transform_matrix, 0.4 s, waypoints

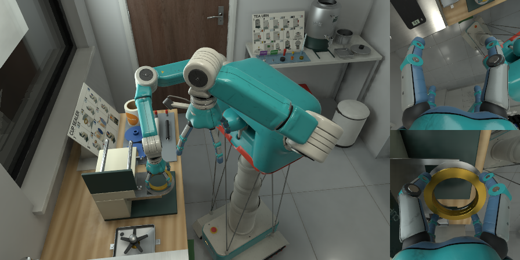R 449 -90 155, 0 1 -100, -36 93 1, 109, tips 0 -62 124, 62 0 124, 0 61 124, -61 0 123. L 399 226 651, 0 0 -100, 0 -100 0, 126, tips 0 73 123, 73 0 123, 0 -73 123, -73 0 123. Base. Camera 660 670 1190, -34 -63 -70, -87 49 -3
right matrix: -0.932 -0.361 -0.001 0.449 -0.361 0.932 0.008 -0.090 -0.002 0.007 -1.000 0.155; gripper: 0.109; thumb: 0.000 -0.062 0.124; index: 0.062 0.000 0.124; middle: 0.000 0.061 0.124; ring: -0.061 0.000 0.123
left matrix: 1.000 0.000 -0.001 0.399 0.000 -1.000 0.000 0.226 -0.001 0.000 -1.000 0.651; gripper: 0.126; thumb: 0.000 0.073 0.123; index: 0.073 0.000 0.123; middle: 0.000 -0.073 0.123; ring: -0.073 0.000 0.123
base: 0.000 0.000 0.000

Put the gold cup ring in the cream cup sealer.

right matrix: -0.939 -0.345 0.018 0.448 -0.345 0.939 -0.010 -0.089 -0.014 -0.015 -1.000 0.148; gripper: 0.095; thumb: 0.000 -0.031 0.123; index: 0.015 0.000 0.118; middle: 0.000 0.015 0.118; ring: -0.014 0.000 0.118
left matrix: 1.000 0.000 0.000 0.399 0.000 -1.000 0.000 0.226 0.000 0.000 -1.000 0.651
